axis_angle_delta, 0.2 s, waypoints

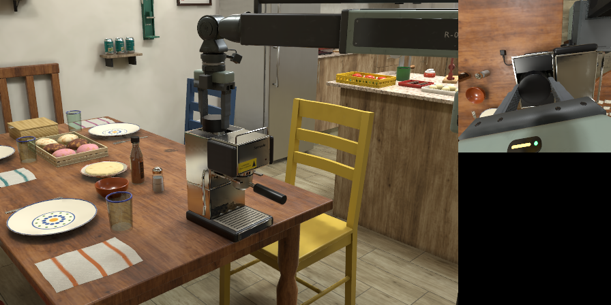R 318 -704 293, 0 0 -100, -18 98 0, 67. Camera 1114 297 613, -62 -73 -31, -76 65 -1

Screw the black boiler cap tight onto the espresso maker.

position: 0.0 0.0 0.0; rotation: -0.01 -0.02 1.00 0.4; gripper: 5.7
